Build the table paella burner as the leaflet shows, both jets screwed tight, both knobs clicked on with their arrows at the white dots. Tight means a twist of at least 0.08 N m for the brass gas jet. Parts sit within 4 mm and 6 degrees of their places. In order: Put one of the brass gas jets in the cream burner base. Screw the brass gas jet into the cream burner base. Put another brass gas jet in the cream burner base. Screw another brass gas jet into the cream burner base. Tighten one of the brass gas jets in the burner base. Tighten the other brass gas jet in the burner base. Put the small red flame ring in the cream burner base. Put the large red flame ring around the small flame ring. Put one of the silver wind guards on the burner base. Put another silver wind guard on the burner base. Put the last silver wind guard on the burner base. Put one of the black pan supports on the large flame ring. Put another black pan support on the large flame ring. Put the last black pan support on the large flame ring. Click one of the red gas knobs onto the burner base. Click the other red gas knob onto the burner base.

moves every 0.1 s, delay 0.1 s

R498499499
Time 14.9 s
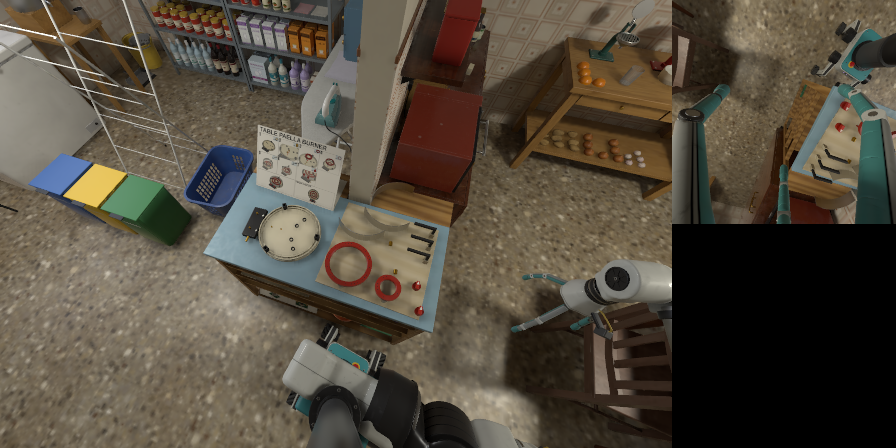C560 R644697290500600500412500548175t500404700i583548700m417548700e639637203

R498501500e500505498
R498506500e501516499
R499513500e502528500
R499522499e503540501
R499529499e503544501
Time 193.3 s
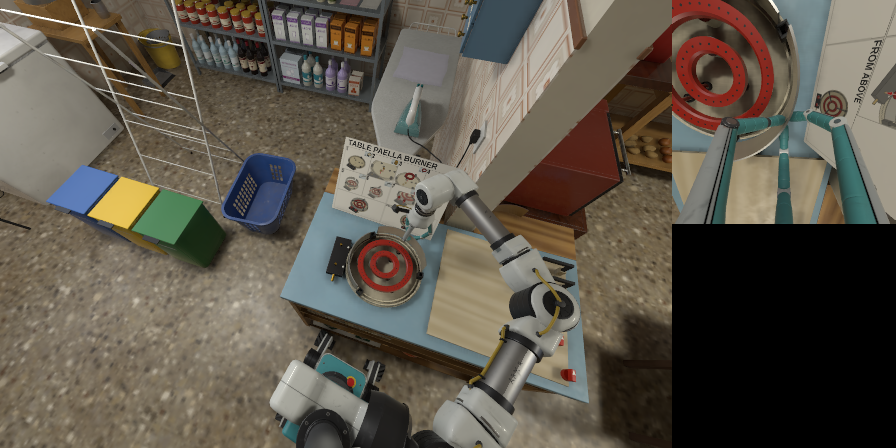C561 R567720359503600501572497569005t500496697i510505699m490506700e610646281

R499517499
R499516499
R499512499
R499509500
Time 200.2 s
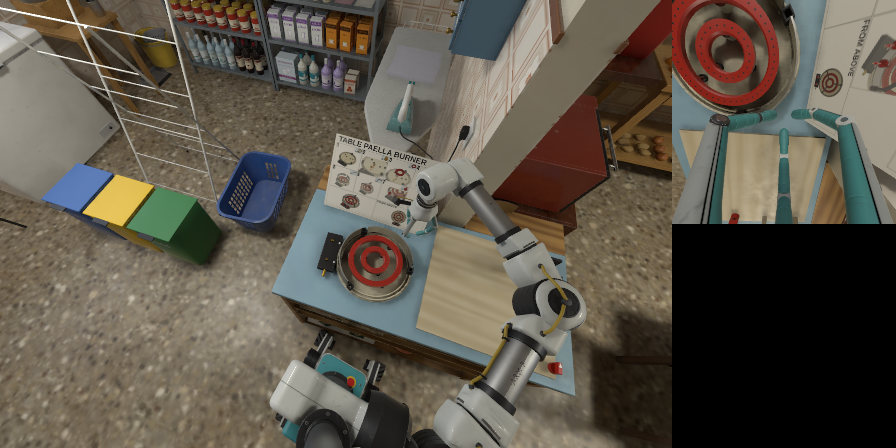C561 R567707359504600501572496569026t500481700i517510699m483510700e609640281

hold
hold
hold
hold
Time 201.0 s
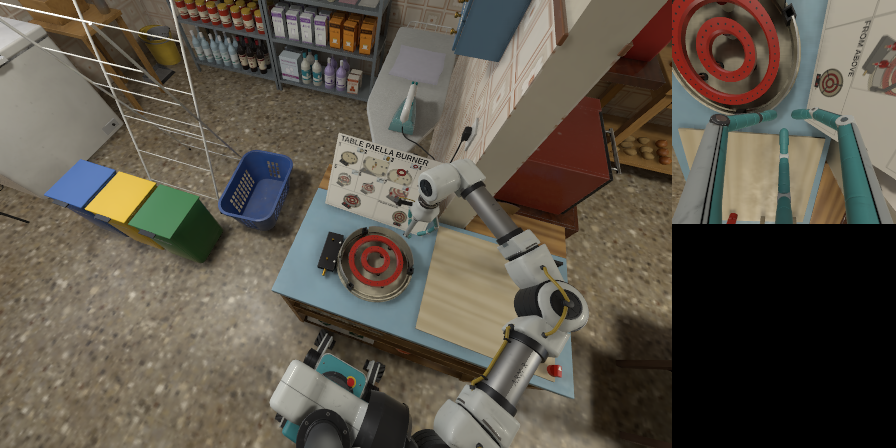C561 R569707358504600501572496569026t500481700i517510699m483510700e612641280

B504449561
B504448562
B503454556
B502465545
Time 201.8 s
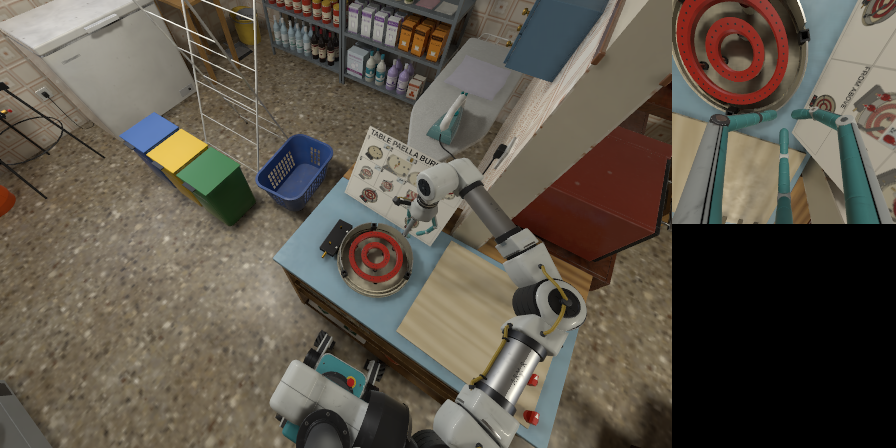C560 R565708360503600501573497569026t500481700i517510699m483510700e605640283

hold
hold
hold
hold
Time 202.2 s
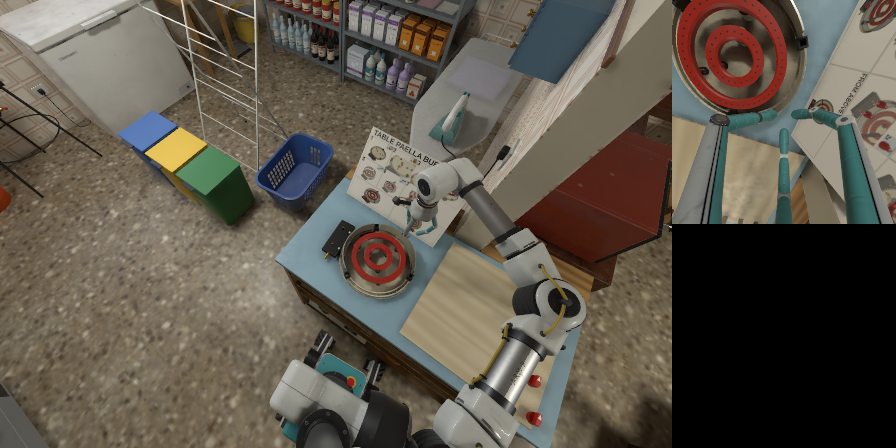C561 R567708359504600501572496569026t500481700i517510699m483510700e609640281

hold
hold
hold
R501494500500504500500
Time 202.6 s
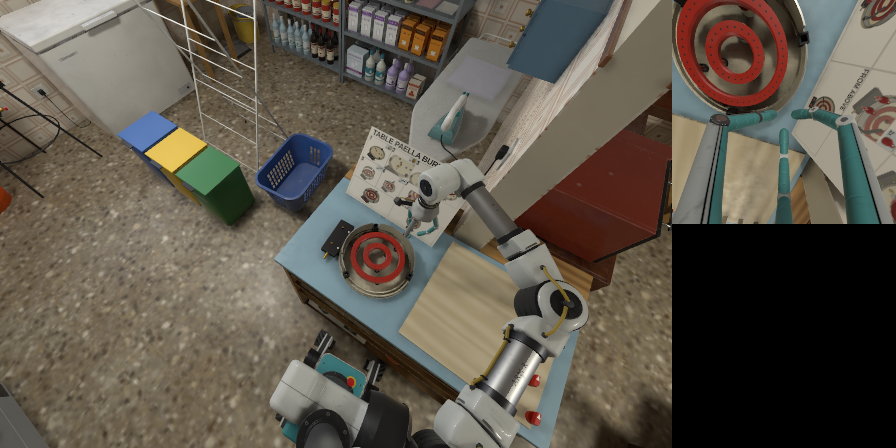C561 R567708359504600501572496569026t500481700i517510699m483510700e609641281

R505490499501510500500
R512489499502521500500
R519492497503532501500
R526496495504543501500
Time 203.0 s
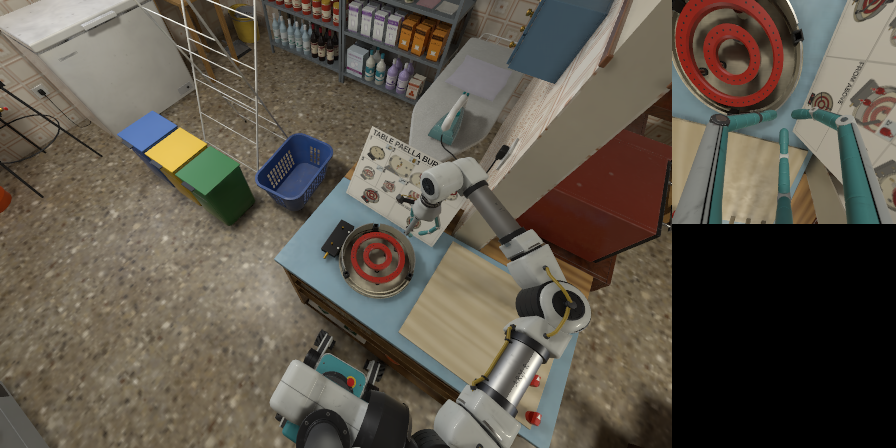C561 R569706359504600502579496562026t500481700i517510699m483510700e610640280

R530500493505552502500
R532502489505556502500
R532503486505558503500
R532504483505559504500
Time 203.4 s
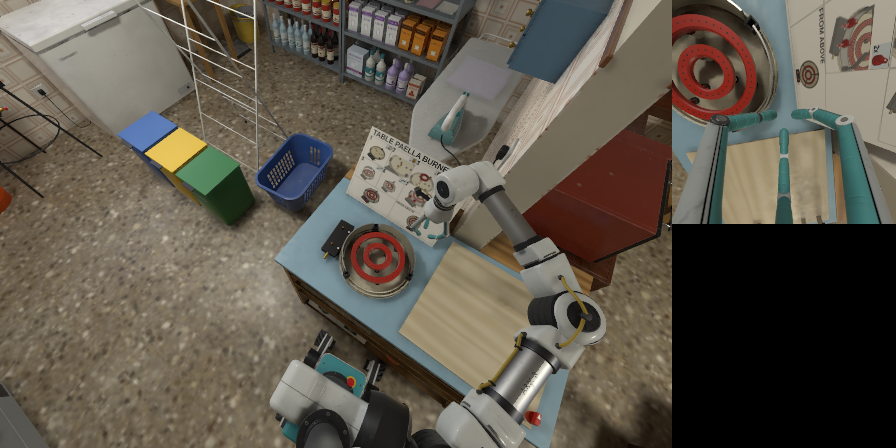C561 R578705357504600505599496514026t500481700i517510699m483510700e615640274

R532504481505560504500
R531504479505560505500
R530503477505560505500
R530503476505559506500e521502464
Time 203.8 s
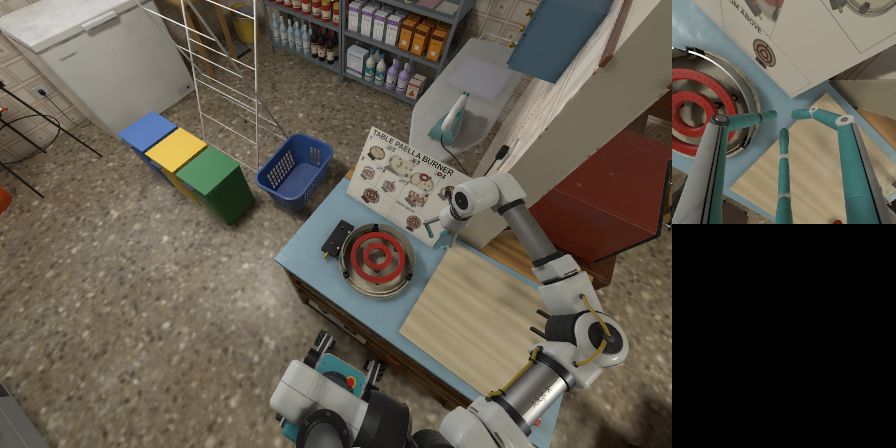C561 R589707352503600508587501451026t500481700i517510699m483510700e622642265

R530503476505559506500
R530503476505559507500
R530504476505559507500
R530504476505559508500
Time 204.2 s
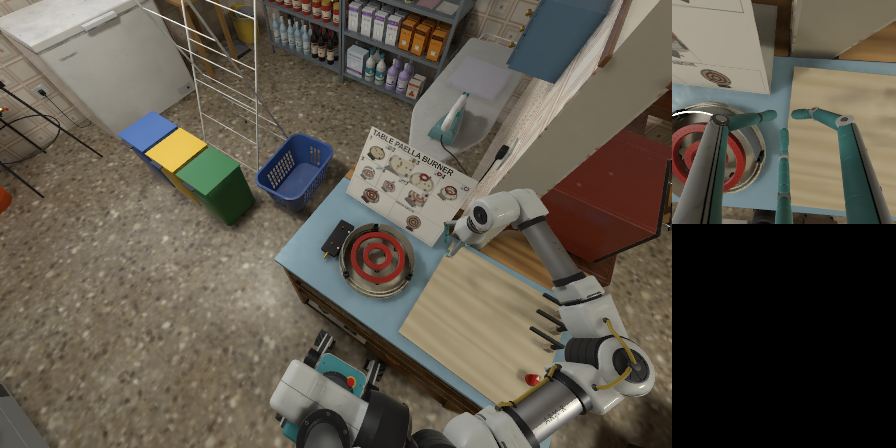C561 R599708345503599512539510408026t500481700i517510699m483510700e628643253

R530503477505559508500
R531503478505559509500
R531503481505559510500
R532504483505559510500
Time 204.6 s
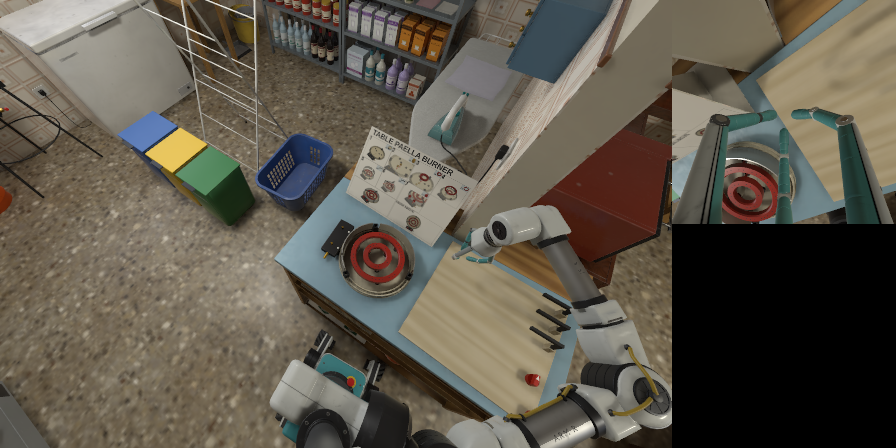C561 R608710338504599516474516405026t500481700i517510699m483510700e633645242

R532504486505559511500e507504473
R533504489504559511500
R534503492505559511500
R535503496505559512500
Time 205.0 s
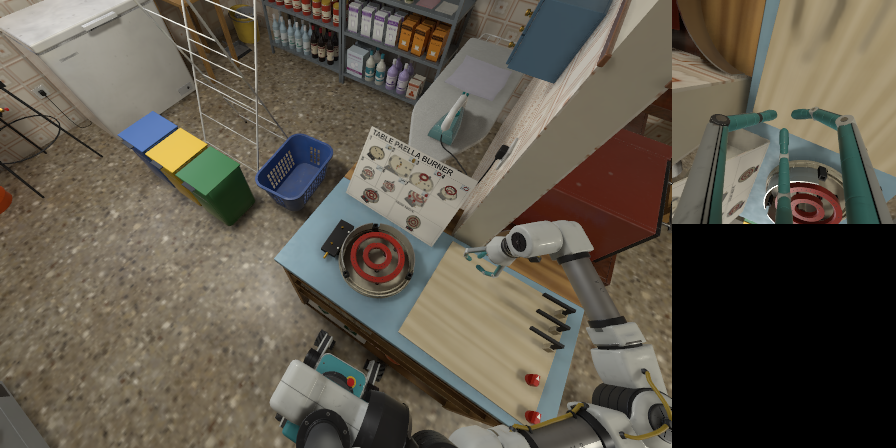C561 R619711333503598519420514441026t500481700i517510699m483510700e635646233

R537503500505558512500
R538504506505558513500
R540504510505558513500
R541503516505558514500e499504507
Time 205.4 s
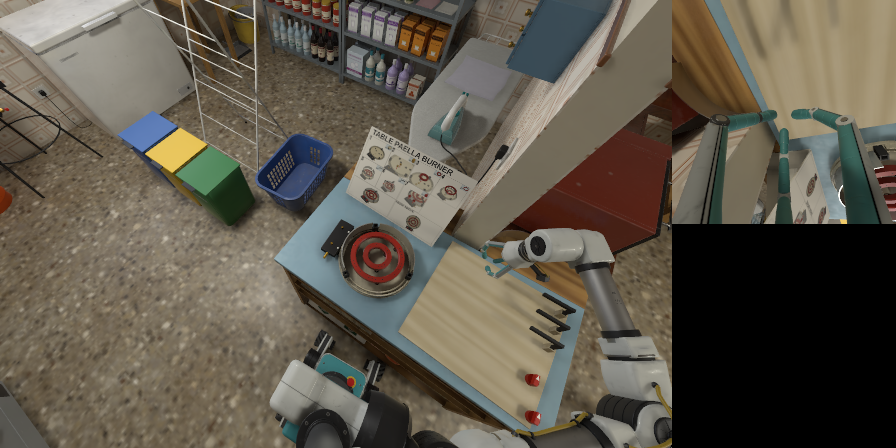C561 R631713333504597522400503502026t500481700i517510699m483510700e636648228

R542503522505558514500e497503515
R544503529505558514500e495503523
R546504535506558514500
R548504543506557515500
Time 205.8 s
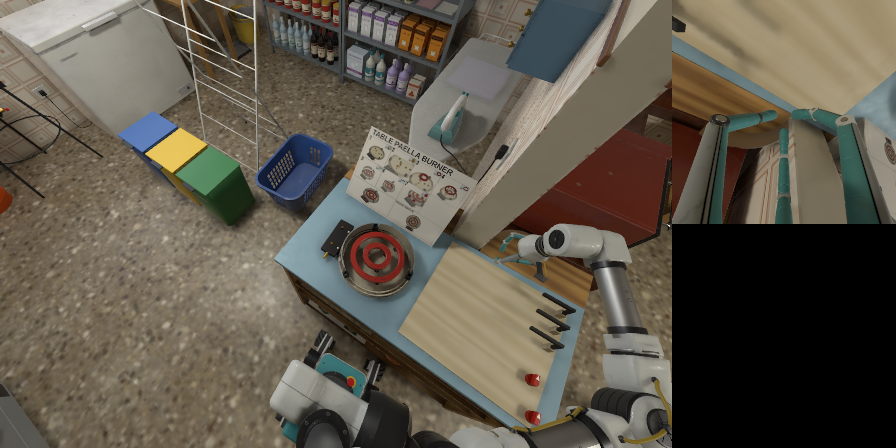C561 R645714340503597525422487561026t500481700i517510699m483510700e635649232

R549504549506556515500
R547505552505552515500
R543508551505546513500
R533511541504536510500
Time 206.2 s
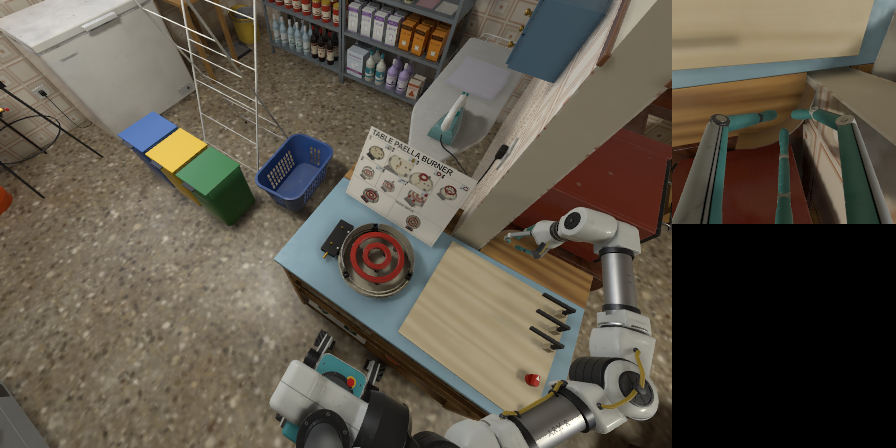C561 R661716354503596528475473593026t500481700i517510699m483510700e630650248

R522512530503525506500
R512508516502515502500
R504504507501507500500
hold
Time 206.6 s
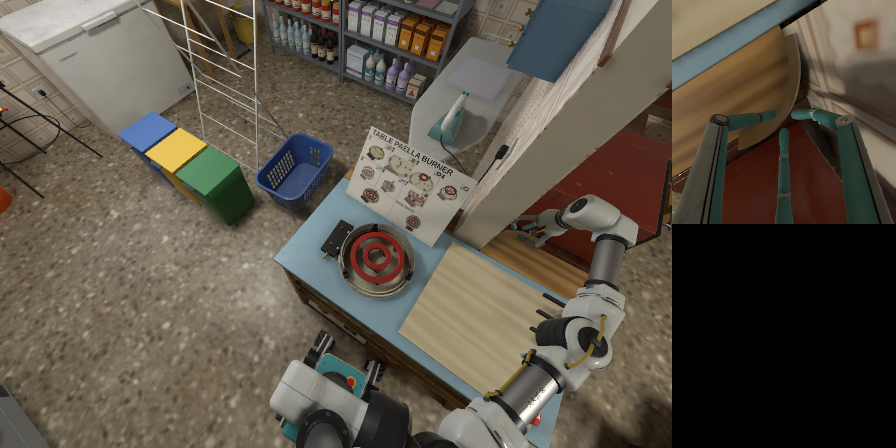C561 R670720365503595530510470595026t500481700i517510699m483510700e621652265

hold
hold
hold
R498498499
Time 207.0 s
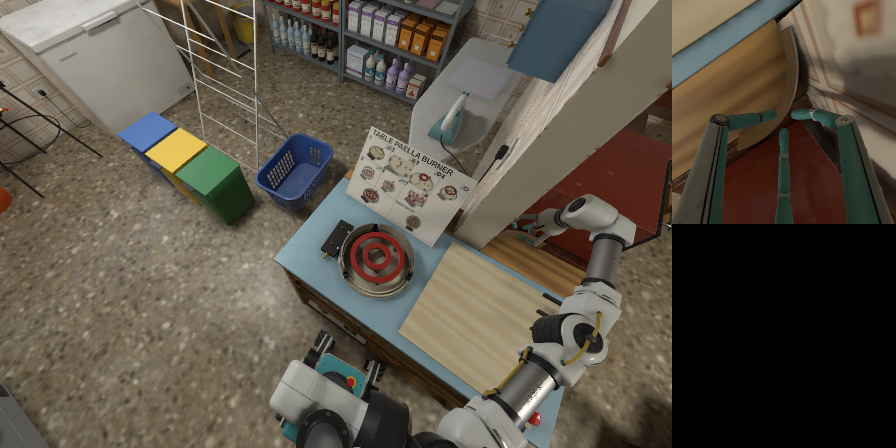C561 R671720366504595530512469594026t500481700i517510699m483510700e621652266

hold
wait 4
R497497498
hold
hold
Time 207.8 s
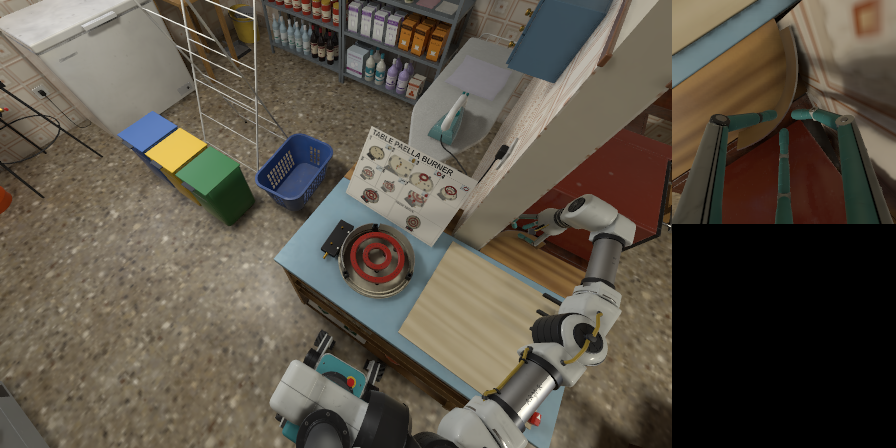C561 R671720366504595531512469594026t500481700i517510699m483510700e621652266

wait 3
R498499500
R498502501
R498506503
R498510503
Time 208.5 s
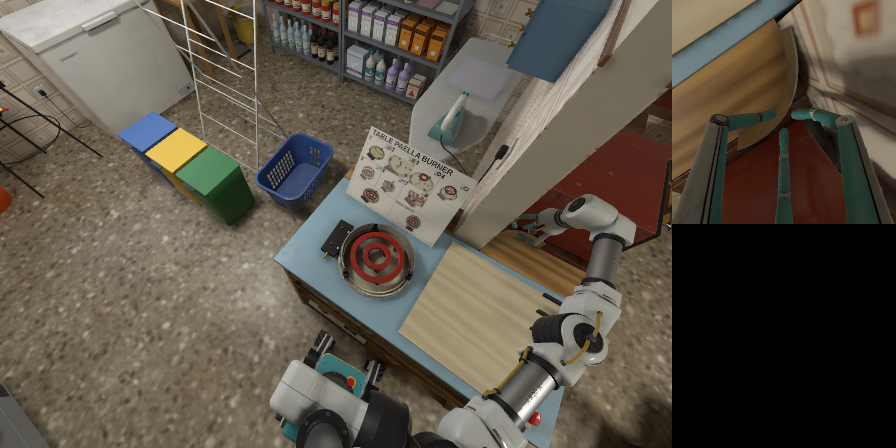C561 R671720366504595531512469594026t500481700i517510699m483510700e621652267

R498514503
R498516503
R497517503
R497514503500500500500
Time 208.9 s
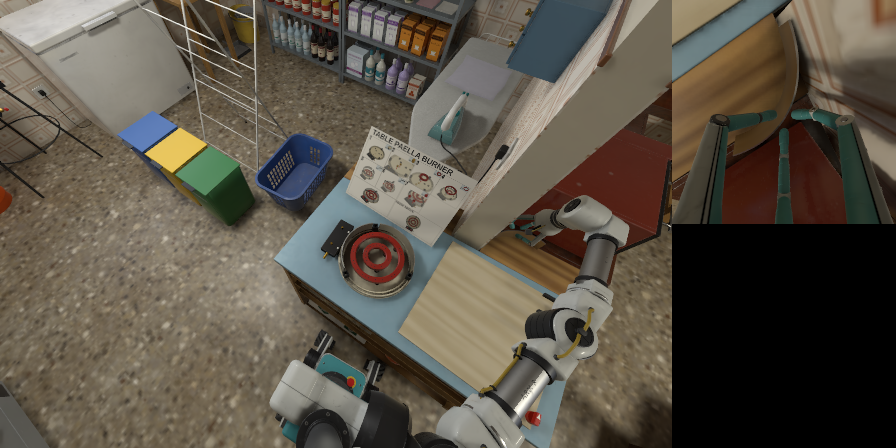C561 R671725368504595530512469594026t500481700i517510699m483510700e619654270

R498511501
R497507499
R497503497
hold
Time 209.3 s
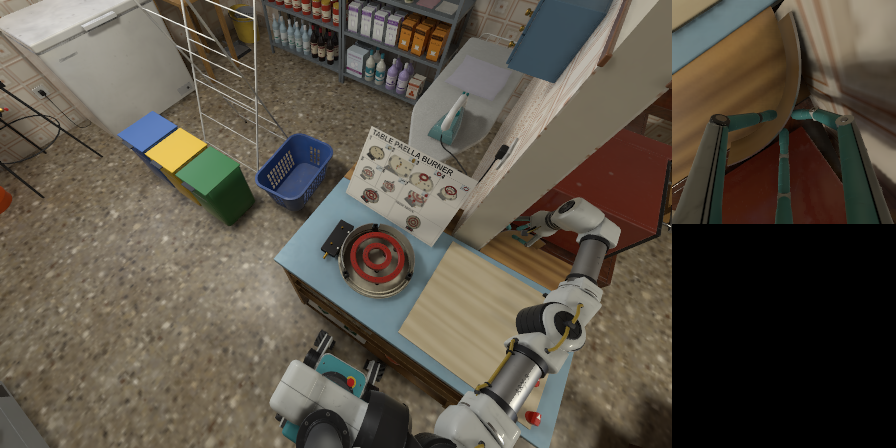C561 R671729369504595530512469594026t500481700i517510699m483510700e616657273

hold
hold
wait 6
R497498497
hold
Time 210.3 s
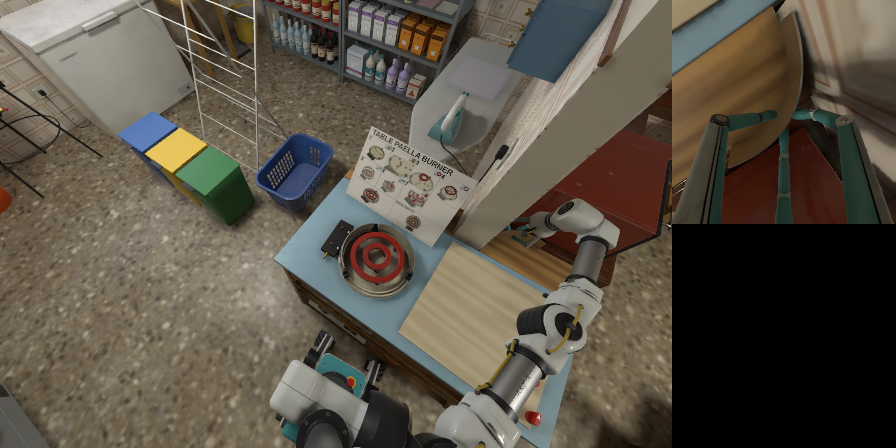C561 R671730369504595530512469594026t500481700i517510699m483510700e617657272

hold
hold
hold
Rt500513497i493496500m508495500
hold
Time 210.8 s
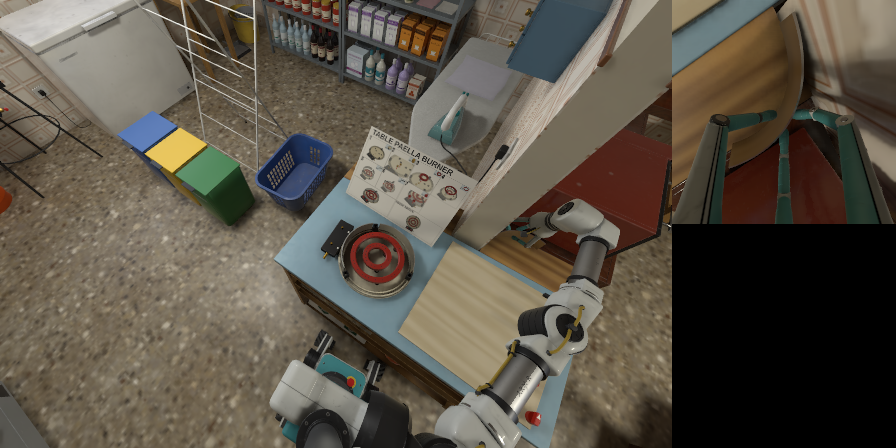C561 R671730368504595530512469594026t500481700i517510699m483510700e617657271

Rt500513497i493496500
Rt500511497i497498500
Rt500511497i498498500
Rt500510497i497497500m502498499
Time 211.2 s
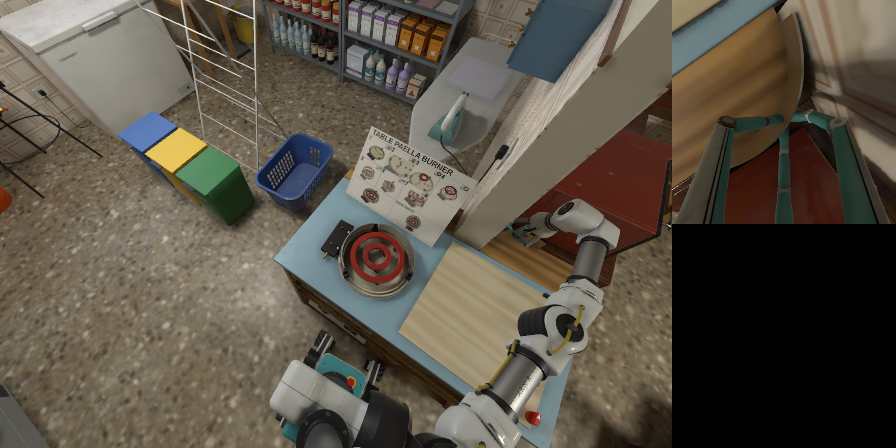C561 R671730368504595530512469594007t500495697i511507700m490507700e617657271

Ri496494499m502495498
Ri495491498m503492497
Ri494489497m504490497
Ri494487496m504488497
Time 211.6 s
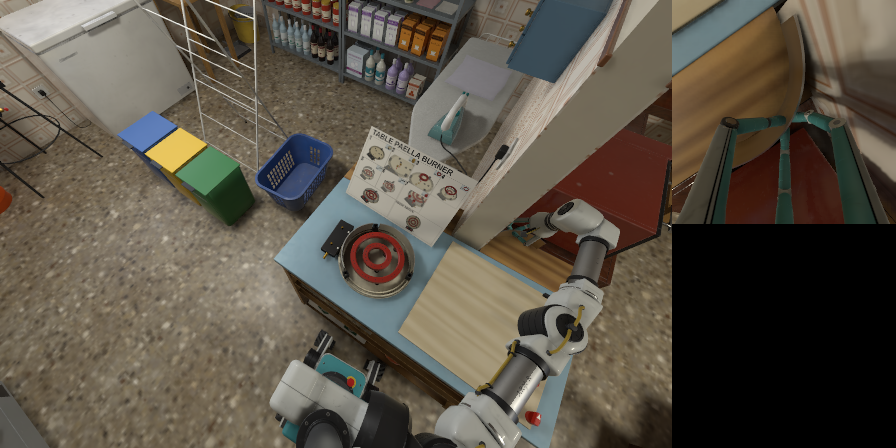C561 R671730368504595530512469594006t500497697i510507700m490507700e617657271

hold
R497498498
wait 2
R497496498
R497493497
R497486495499500500500
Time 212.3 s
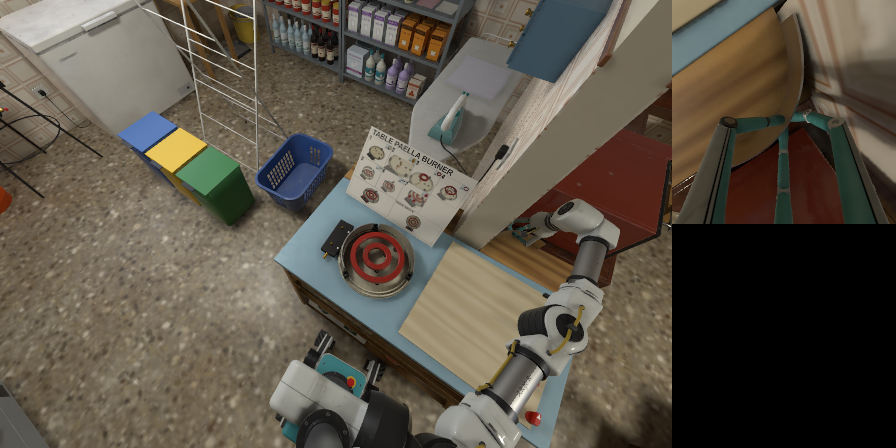C561 R671730368504595530512469594005t500495697i510505700m490505700e617657271

R498480492498500500500
R498477487495500500500
R497478482493500501500
R497482480492500501500
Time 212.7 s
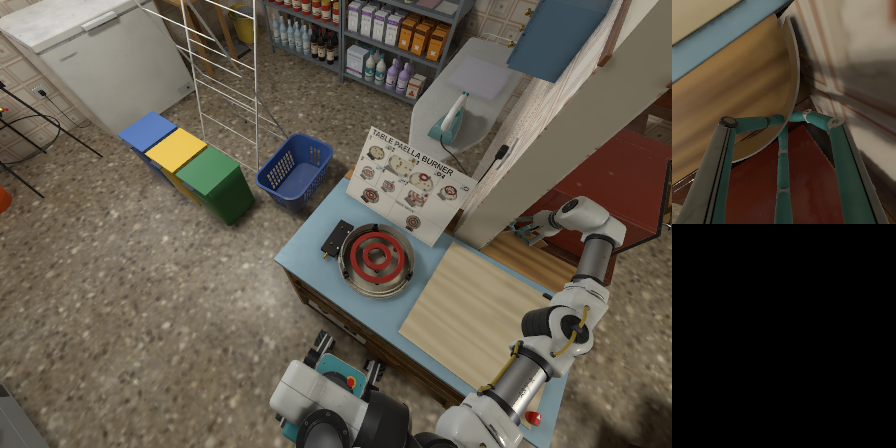C561 R671725367504596528512471595006t500494698i510505700m490504700e618654271

R497487480493500501500
R498492484494500501500
R498495487
R497497492497500500500
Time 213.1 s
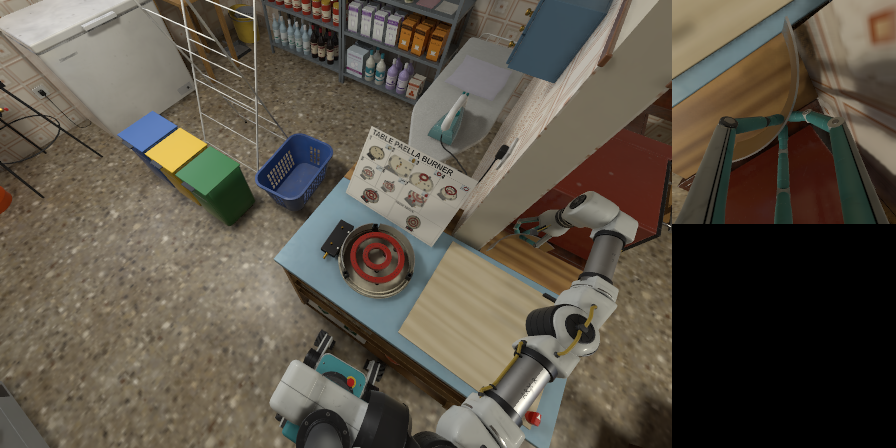C561 R671721361503598521512479597006t500494698i510505700m490504700e618651271

hold
hold
hold
hold
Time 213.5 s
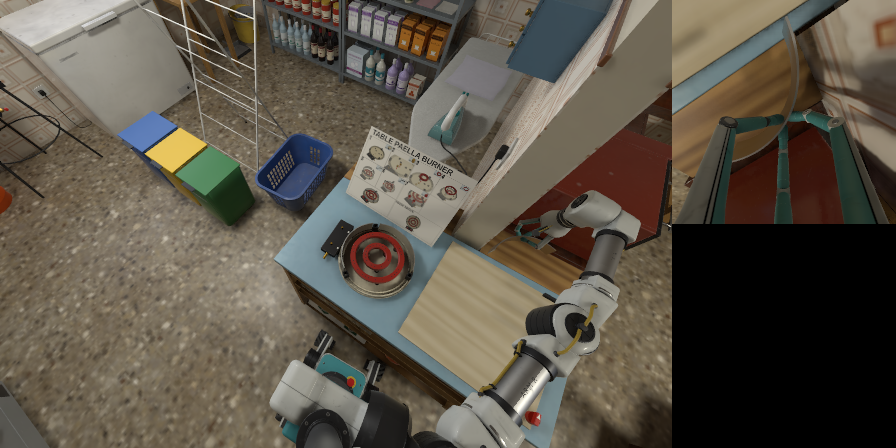C561 R671721359502598518512481598006t500494698i510505700m490504700e617650271

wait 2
R493493493500496499500
R488486487499491498500
R479475476498482497500
R469466467497473496500
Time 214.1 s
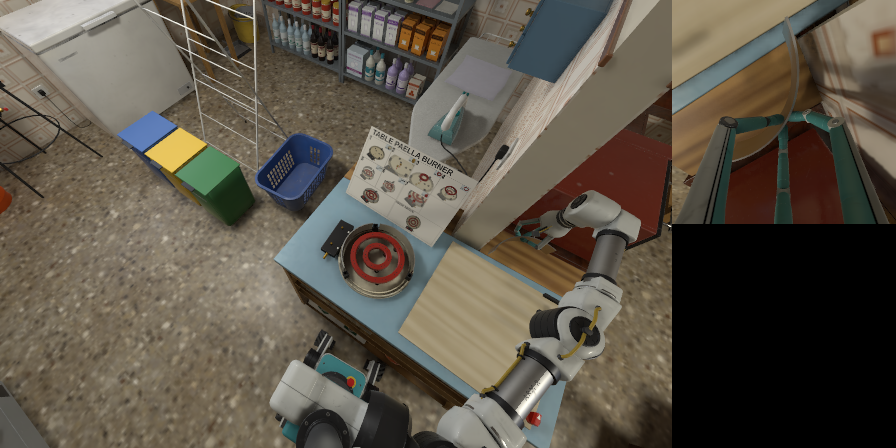C561 R670720358503598518508482598006t500494698i510505700m490504700e620650267

R456467459496464494500
R446473455495457494500
R436482455495452494500
R430491457494449494500
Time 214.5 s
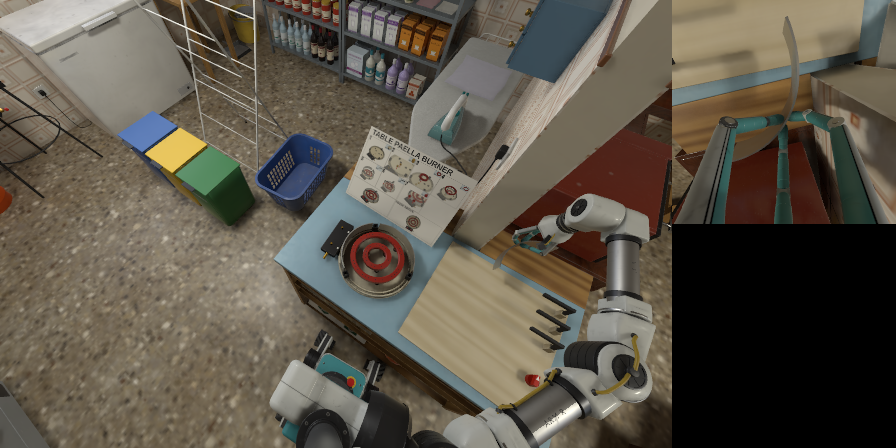C561 R658710347503599516474486595006t500494698i510505700m490504699e629646250

R425496461494448495500
R422498464494448495500e507498476
R419498469494448496500e504498485
R416499471493448496500e501497495
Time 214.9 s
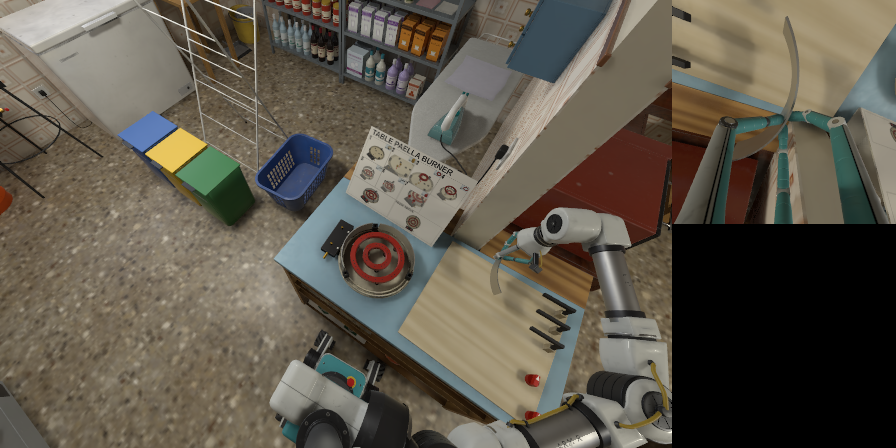C561 R636708335503599512426494567006t500494698i510505700m490504699e634645237

R413499475493448497500e498497506
R412499478493448497500
R411499480494449498500
R411499481494449499500
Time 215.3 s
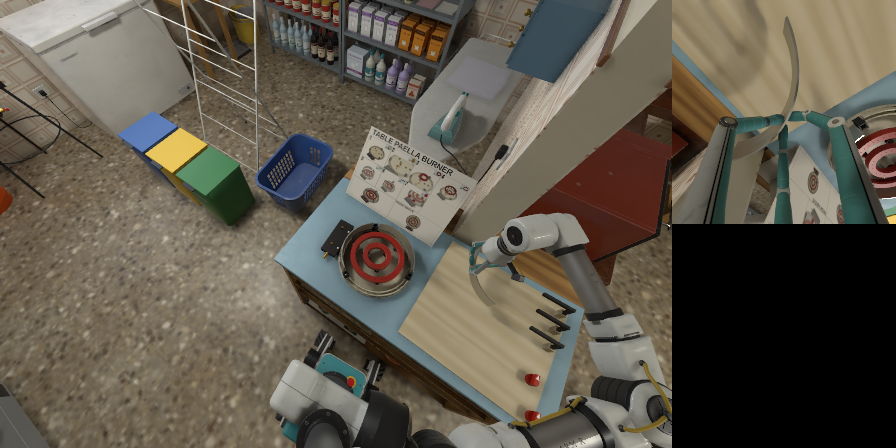C561 R609709327502600506401501517006t500494698i510505700m490504699e634644238

R410499482494449500500
R410499483494449500500
R411499484494449500500
R412499485495449501500e476499549
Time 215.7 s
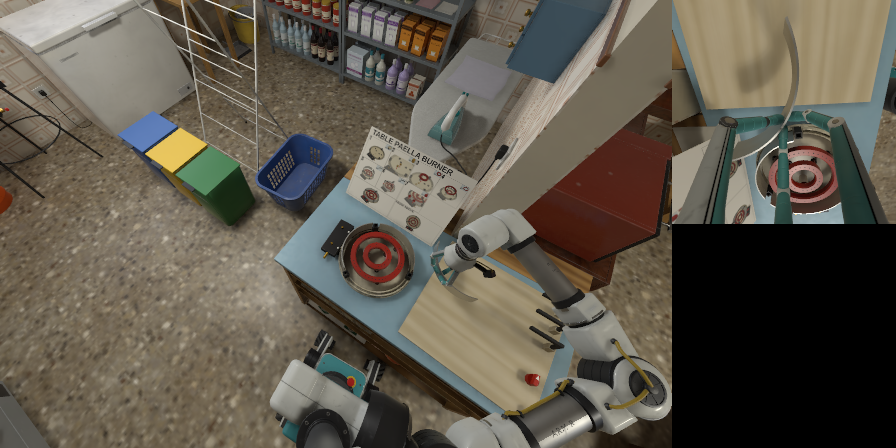C561 R581709321502600501408502461006t500494698i510505700m490504699e630644248

R414499485495449502500e472497550
R417499485495449502500
R424499485495452502500
R433501486495457503500
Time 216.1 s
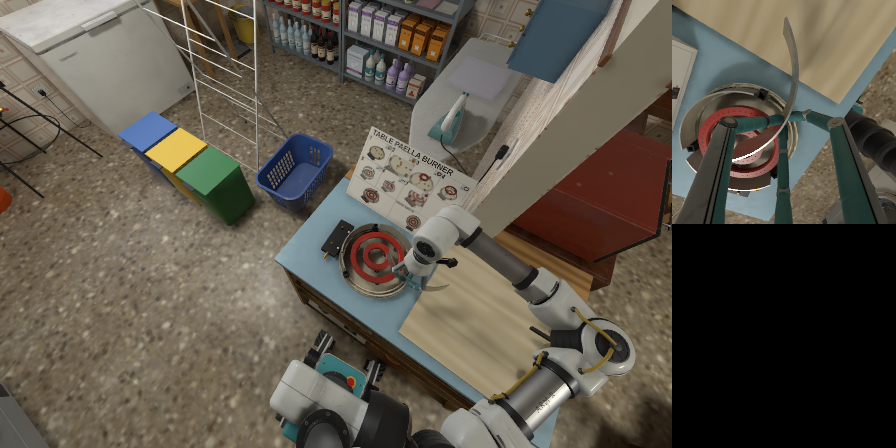C561 R554709316502600496444498417006t500494698i510505700m490504699e622642265

R448509488496467503500
R464516491497476502500
R479520494499486501500
R490518497500493501500
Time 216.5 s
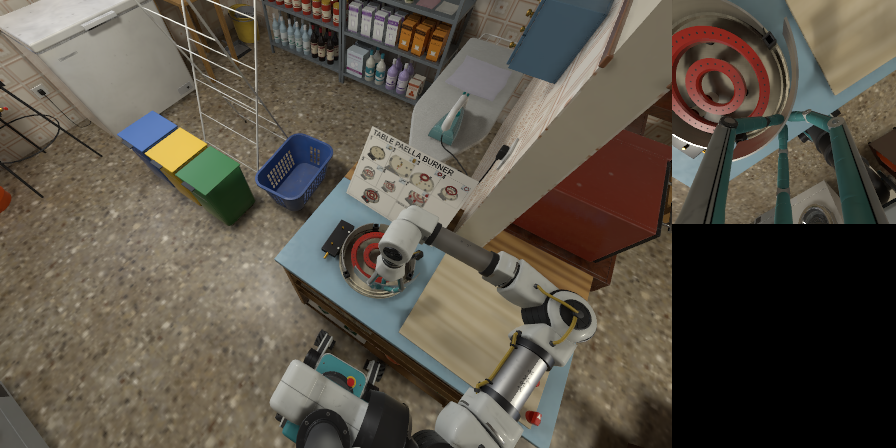C561 R536711312502600492481492402006t500494698i510504700m490504699e613644277

R495512498
hold
hold
hold
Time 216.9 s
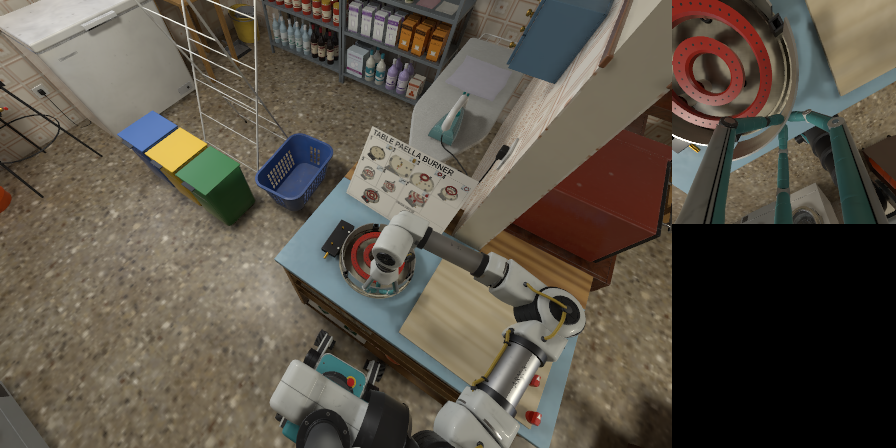C561 R534716312501600492488492401006t500494698i510504700m490504699e612647279

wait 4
R499499500
R500500501
hold
R500500501
hold
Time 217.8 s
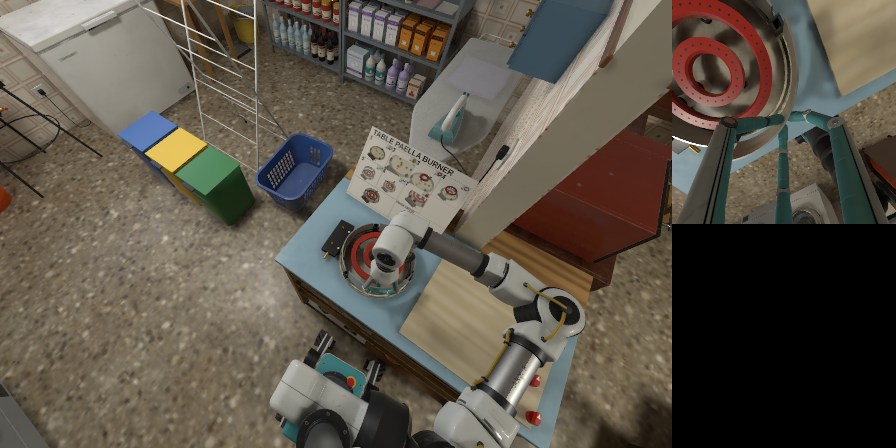C561 R534717312501600492488492401006t500494698i510504700m490504699e612647279

hold
hold
R499500499501500499500
R500502499502499498500
R500506499
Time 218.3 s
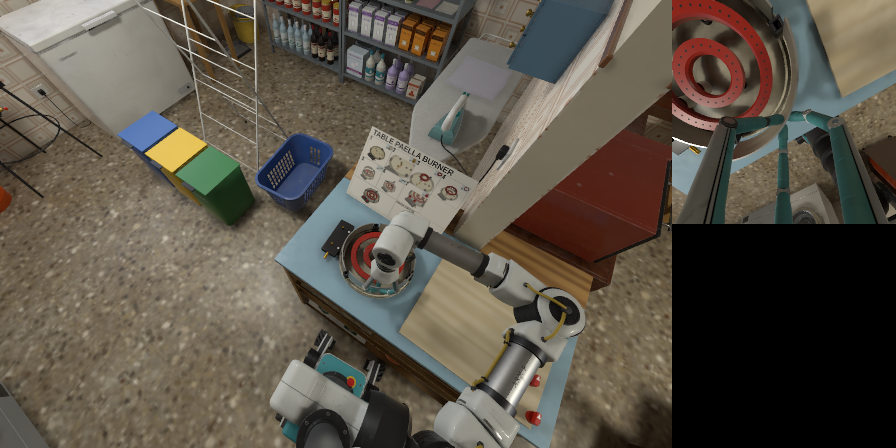C561 R534717312502600492487493401006t500494698i510505700m490504699e612648279

R499510500
R499515500
R498517500
R498518499
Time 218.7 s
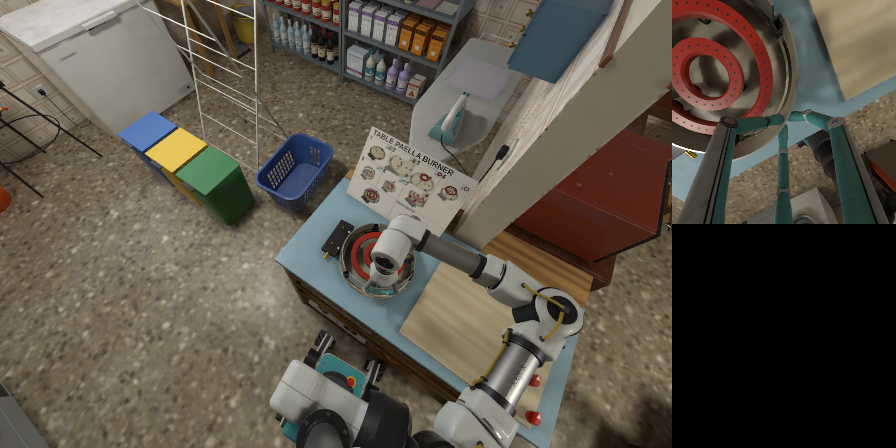C561 R535721312503600494488494401006t500494698i510504700m490504699e612649279

R499516499
R499512499
R499508500
hold
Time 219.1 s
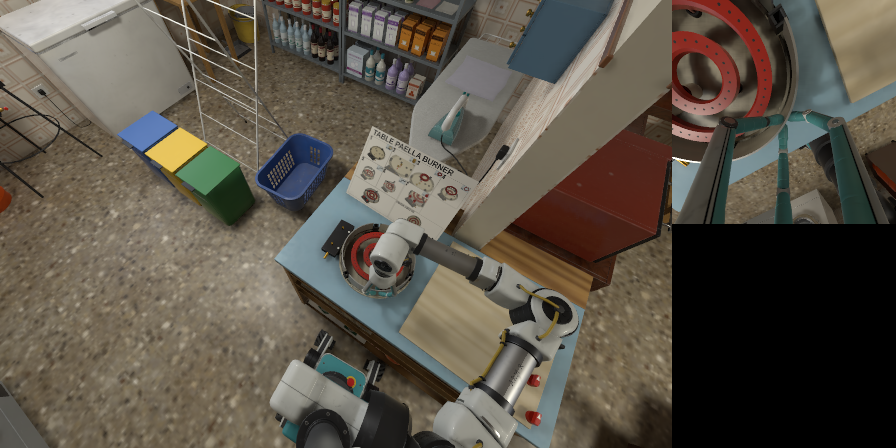C561 R535726312503600493488494401006t500494698i510505700m490504699e612652279

hold
hold
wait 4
R499500499t500505498i500501500m500501500
Rt500501500i500500501m500500501
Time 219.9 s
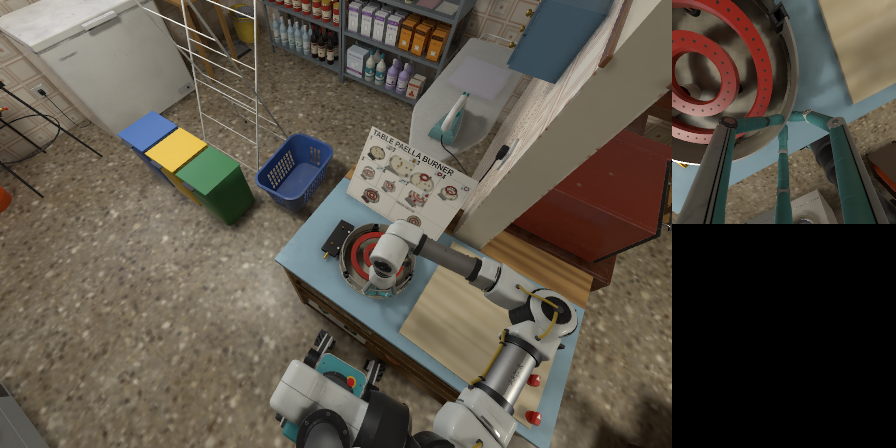C561 R535727312503600494488494401005t500494698i510505700m490504699e612652279

Rt500499500i501500500m499500500
Rt500498500i501499499m498499499
Rt500497500i502500499m498500499
Rt500497500i503501500m497501500
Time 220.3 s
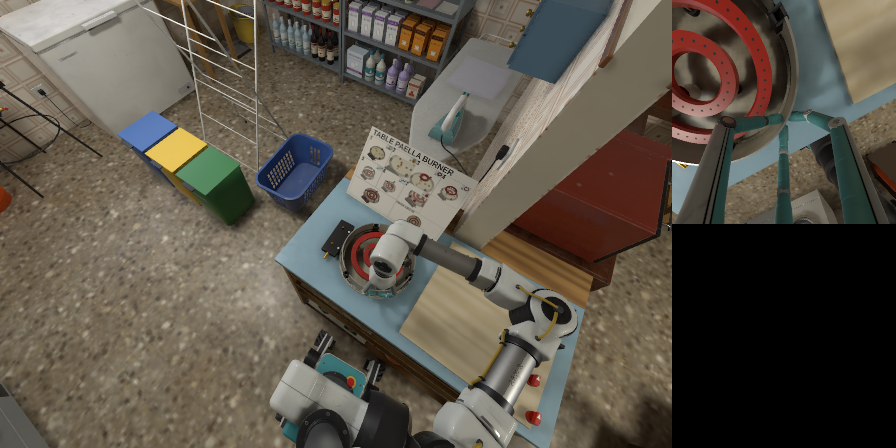C561 R535727312503600494488494401009t500492698i510506700m489505699e612652279

R498499500t500490501i508504500m493504500
Rt500489501i508505500m493505500
Rt500491501i506504500
Ri502502500
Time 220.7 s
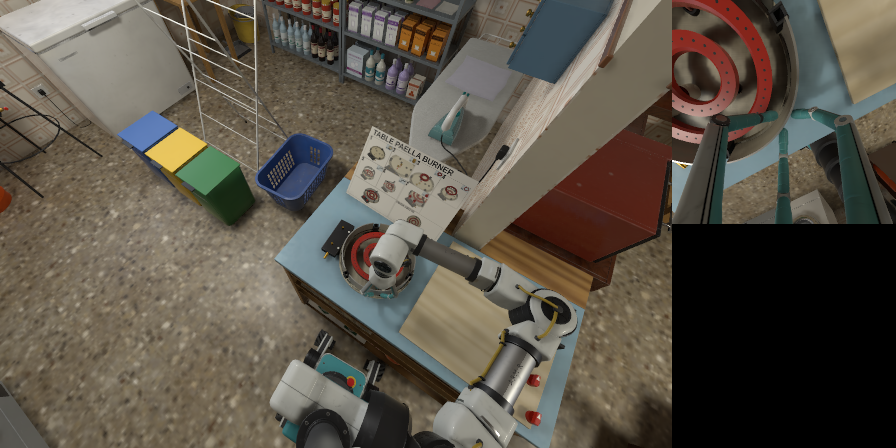C561 R535727312503600494488494401027t500481699i518510700m482510699e612653279

Rt500498500
hold
Rt500499500
hold
R499496500
R499491500
R500482500
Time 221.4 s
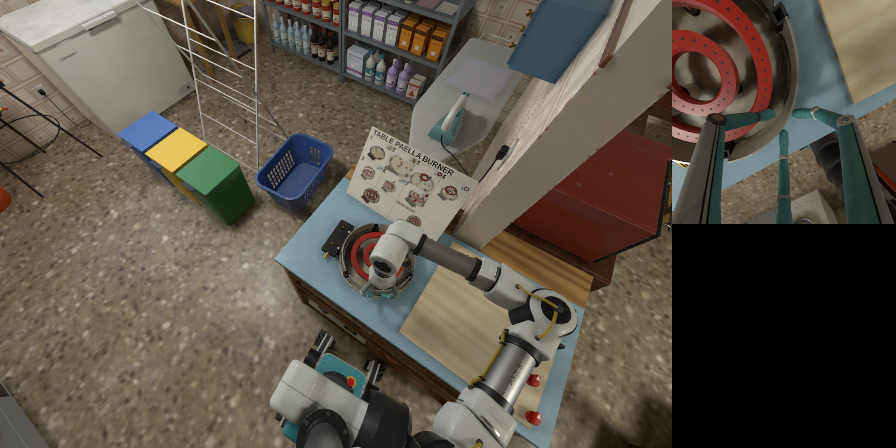C561 R535726312503600494488494401031t500478699i519511700m481511699e612652279

R503473500500501500500
R512471499500502500500
R527475496501504500500
R545482492501506500500
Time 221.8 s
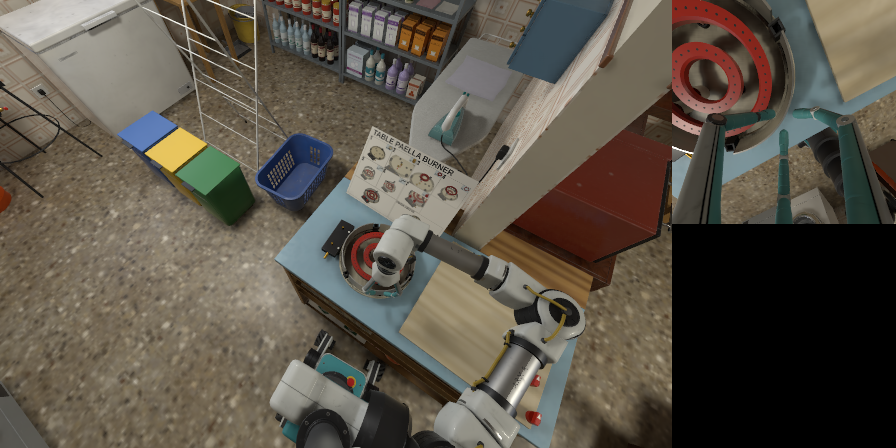C561 R537719312503600494487494401031t500478699i519511700m481511699e613649278

R563488487501507499500
R575491484501508499500
R581492481501509499500e542495424
R583493480501510499500
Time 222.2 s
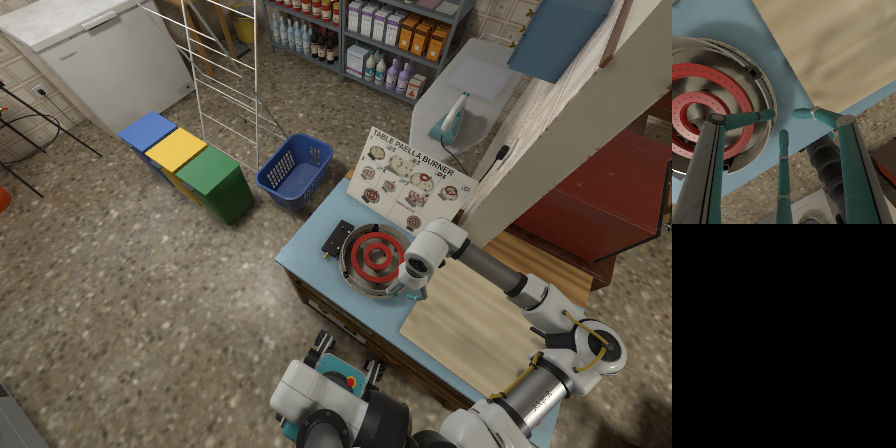C561 R557715309502600495479496402031t500478699i519511700m481511699e624647262

R583493478501510499500
R582493477501510499500
R582493476501510499500
R582492475501510499500
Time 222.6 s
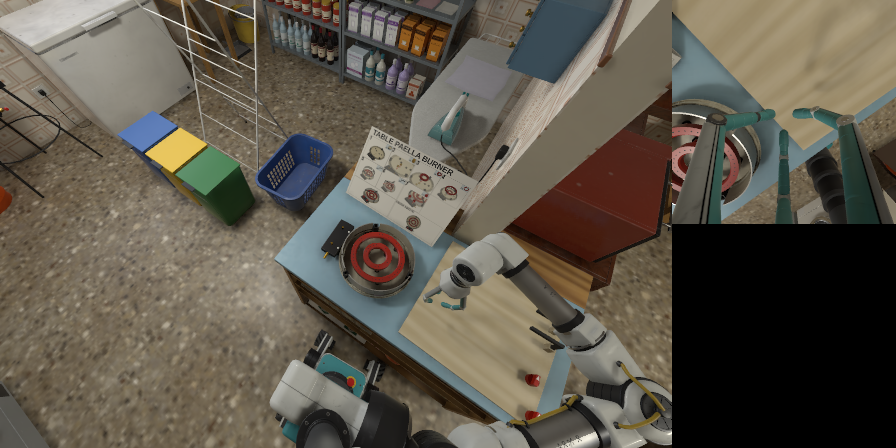C561 R583713302502600496469497405031t500478699i519511700m481511699e634646237

R582493473500510499500
R582493472500510498500
R582493471501510498500e500499438
R581492470501510498500
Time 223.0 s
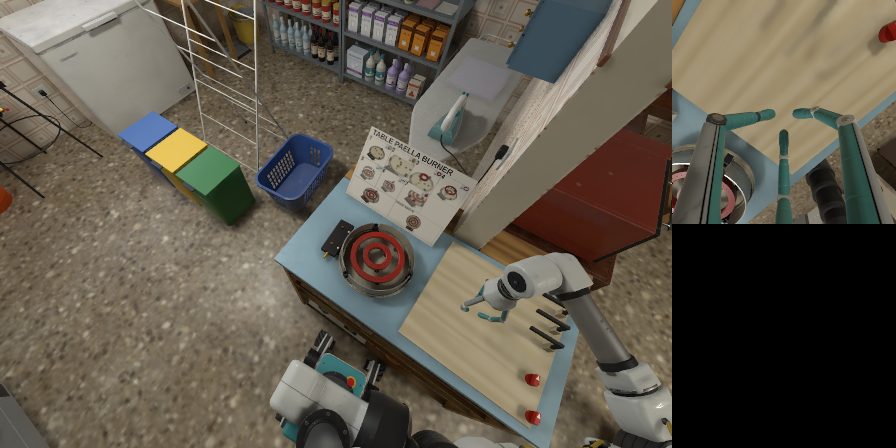C561 R609711294502600497458498409031t500478699i519511700m481511699e637647215

R580492469501510499500
R580492467501511499500
R580493466501511499500
R576494466501510499500
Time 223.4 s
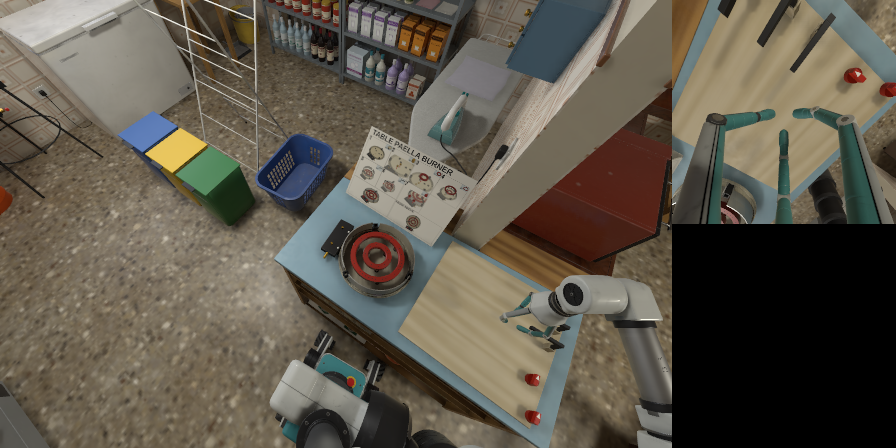C560 R635709284502600498448499415031t500478699i519511700m481511699e636647199

R570497467501509499500
R557501472501507499500
R542506479501505499500
R526507487500503498500
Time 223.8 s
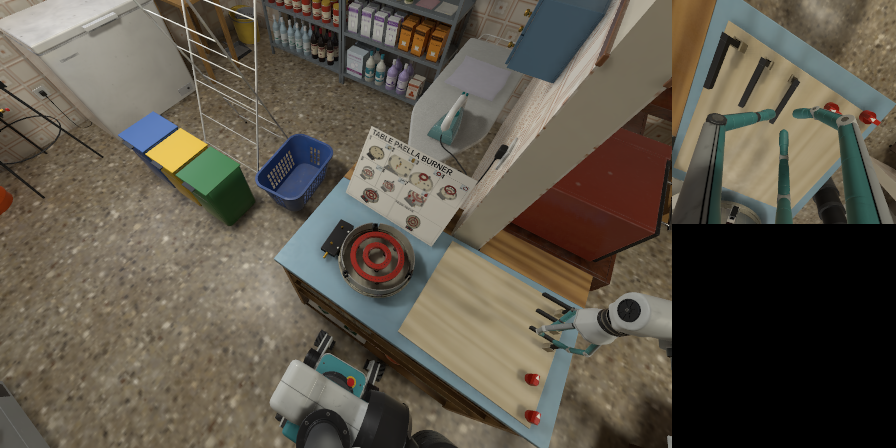C560 R657709274502600499440500420031t500478699i519511700m481511699e634648190

R513505493500502498500
hold
hold
hold
